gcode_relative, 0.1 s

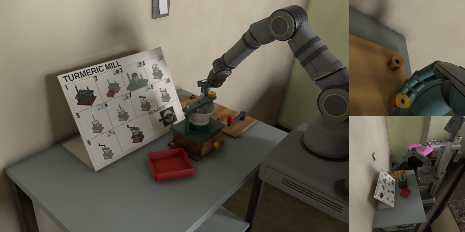R 578 -109 24, 0 1 -100, 79 -62 0, 21, tips 13 21 104, 18 54 105, 4 54 105. Base. Camera -87 907 640, 55 -67 -50, -76 -65 5

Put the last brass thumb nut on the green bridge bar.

G91 G1 X-0.5 Y1.0 Z5.3 A0.0 B0.0 C1.0 S4.4
